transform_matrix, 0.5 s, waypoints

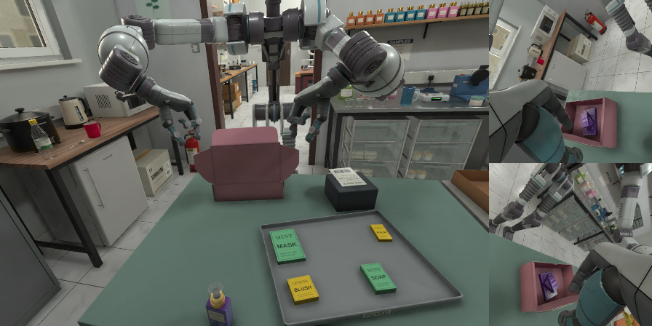R 738 -272 236, 27 34 -90, -77 64 2, 20, tips 21 30 153, 22 86 155, 9 54 92. L 716 76 228, 30 -29 -91, 69 72 -1, 20, tips 21 -30 154, 23 -86 155, 9 -55 93. Base. Camera 1409 -10 479, -89 -12 -45, -10 99 -7
right matrix: -0.582 -0.768 0.266 0.738 -0.687 0.640 0.345 -0.272 -0.435 0.018 -0.900 0.236; gripper: 0.020; thumb: 0.021 0.030 0.153; index: 0.022 0.086 0.155; middle: 0.009 0.054 0.092
left matrix: -0.660 0.689 0.300 0.716 0.623 0.725 -0.294 0.076 -0.420 -0.007 -0.908 0.228; gripper: 0.020; thumb: 0.021 -0.030 0.154; index: 0.023 -0.086 0.155; middle: 0.009 -0.055 0.093
base: 0.000 0.000 0.000

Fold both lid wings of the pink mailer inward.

right matrix: -0.556 -0.790 0.257 0.743 -0.718 0.613 0.331 -0.269 -0.420 0.000 -0.908 0.224; thumb: 0.021 0.030 0.152; index: 0.022 0.087 0.155
left matrix: -0.660 0.689 0.299 0.716 0.623 0.725 -0.294 0.076 -0.420 -0.008 -0.908 0.228; thumb: 0.022 -0.031 0.153; index: 0.022 -0.087 0.155
